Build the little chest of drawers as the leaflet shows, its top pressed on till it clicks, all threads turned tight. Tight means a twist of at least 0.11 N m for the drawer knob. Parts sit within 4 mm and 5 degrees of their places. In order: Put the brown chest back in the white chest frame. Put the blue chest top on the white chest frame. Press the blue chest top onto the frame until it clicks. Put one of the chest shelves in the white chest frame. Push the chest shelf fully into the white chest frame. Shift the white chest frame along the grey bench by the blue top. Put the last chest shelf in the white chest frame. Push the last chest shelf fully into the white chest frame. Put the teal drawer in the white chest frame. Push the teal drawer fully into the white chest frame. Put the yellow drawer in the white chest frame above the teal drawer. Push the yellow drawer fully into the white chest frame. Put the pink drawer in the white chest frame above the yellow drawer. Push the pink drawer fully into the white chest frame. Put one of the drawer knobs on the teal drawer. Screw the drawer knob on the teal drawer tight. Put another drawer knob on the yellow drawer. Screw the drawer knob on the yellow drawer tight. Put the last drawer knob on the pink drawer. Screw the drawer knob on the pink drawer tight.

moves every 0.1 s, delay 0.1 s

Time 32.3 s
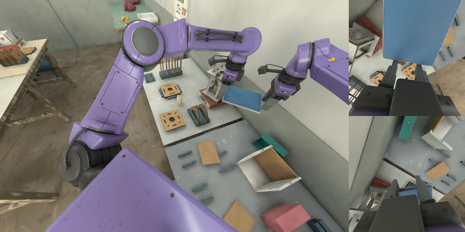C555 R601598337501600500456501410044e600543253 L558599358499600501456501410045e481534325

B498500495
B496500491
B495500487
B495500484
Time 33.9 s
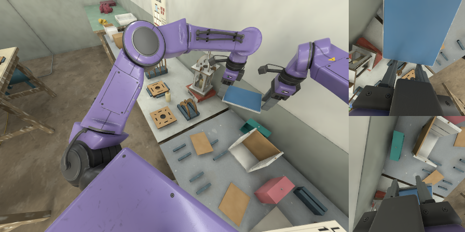C555 R601598337501600500456501410044e599543253 L558599358499600501456501410045e481534325

B499500497
hold
B499500499
B498500496
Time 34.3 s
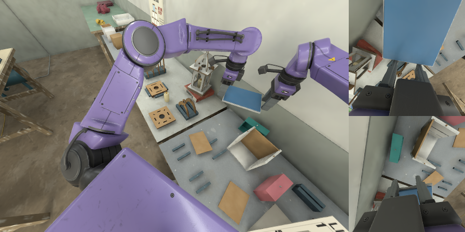C555 R601598337501600500456501410044e599543253 L558599358499600501456501410045e481534325

B496500492
B495500488
B494500485
B494500483
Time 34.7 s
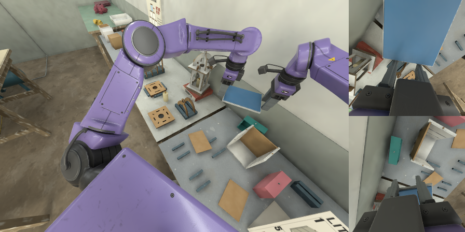C555 R601598337501600500456501410044e600543253 L558599358499600501456501410045e481534325

B494500482
B493500482
B493500482
B493500481
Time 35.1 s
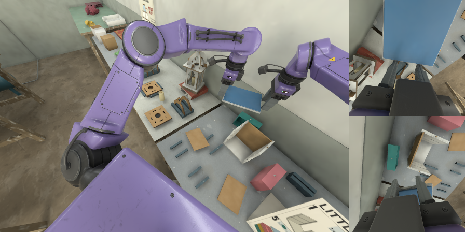C555 R601598337501600500456501410044e599543253 L558599358499600501456501410045e481534325

B493500481
B493500483
B494500485
B495500486
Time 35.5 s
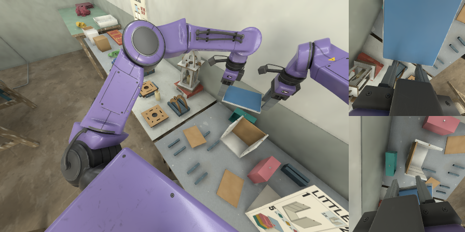C555 R601598337501600500456501410044e599543254 L558599358499600501456501410045e481534325

B495500489
B496500492
B498500495
hold
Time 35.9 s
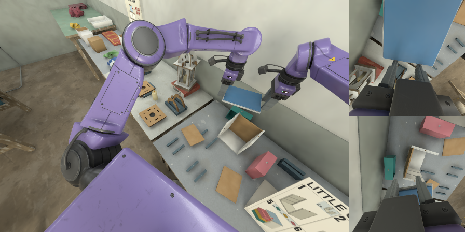C555 R601598337501600500456501410044e599543253 L558599358499600501456501410045e481534325

B499500500
B498500499
B497500495
B497500491
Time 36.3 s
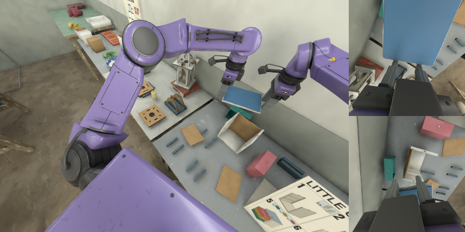C555 R601598337501600500456501410044e599543253 L558599357499600501456501410045e481534325

B496500488
B495500485
B494500483
B493500482
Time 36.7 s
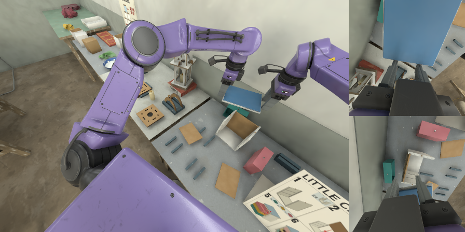C555 R601598337501600500456501410044e599543253 L558599358499600501456501410045e481534325

B493500482
B493500481
B493500481
B493500482
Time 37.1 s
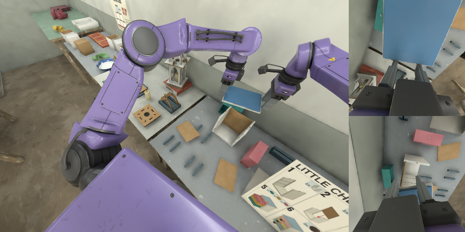C555 R601598337501600500456501410044e600543254 L558599358499600501456501410045e481534325

B493500484
B494500485
B495500488
B496500490
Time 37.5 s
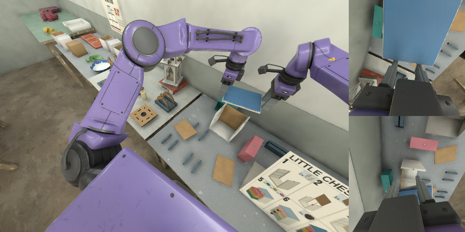C555 R601598337501600500456501410044e600543254 L558599358499600501456501410045e481534325

B497500493
B498500495
hold
B498500497
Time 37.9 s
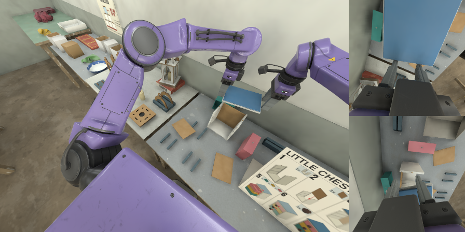C555 R601598337501600500456501410044e599543253 L558599358499600501456501410045e481534325

B497500493
B495500489
B496500489
B497500493
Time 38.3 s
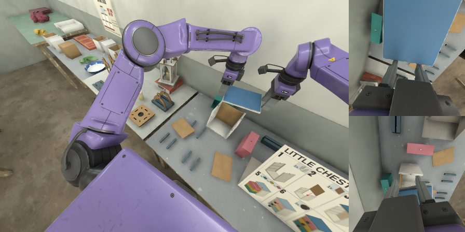C555 R601598337501600500456501410044e600543253 L558599358499600501456501410045e481534325

hold
hold
hold
hold
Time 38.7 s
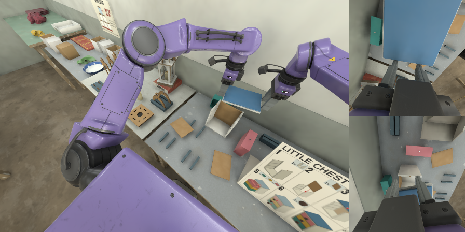C555 R601598337501600500456501410044e600543252 L558599358499600501456501410045e481534325

hold
hold
hold
hold
R492510502500503501500 L503510502499504498500
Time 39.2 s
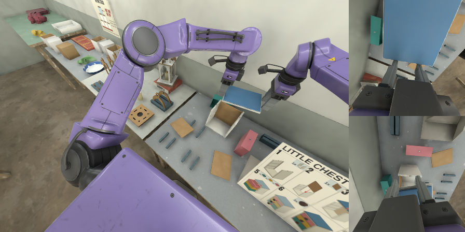C555 R601598337501600500456501410044e599543253 L558599358499600501456501410045e481534325

R489523501500507501500 L503523507499508498500
R484541501500513501500 L503541514499513499500
R482552502500516502500 L503552519499516499500
R480556503501517502500 L504556520499517499500
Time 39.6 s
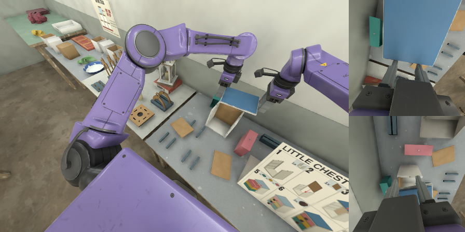C554 R599604337501600500450501413044e601545253 L558604360499600501450501413045e482537327

R481553502501515502500 L504553517499516498500
R485542502501511501500 L504542510499512498500
R489529501 L504530503
R493516501501503501500 L504517499
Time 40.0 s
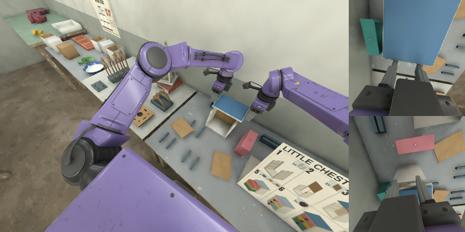C555 R594622337501600499436500423044e602553254 L558622367499600500436500423045e484547331

hold
hold
hold
hold
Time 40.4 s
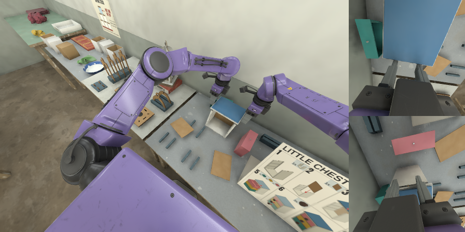C555 R594626337501600500434500425044e602555255 L558627368499600501434500425045e485550331

R497501502501499500500 L504501496500500498500
R498503503 L505503496
R499504503 L505504496
R498504503 L505504496e499505502
R497503502501500501500 L504503495
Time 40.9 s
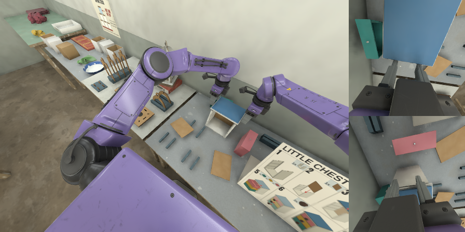C555 R594627337502600500434501425044e602555255 L558628368500600502434501425045e486550332

R495502501 L503502494
L503501495
R496500501 L503501495
R497501502 L504501496499500498500
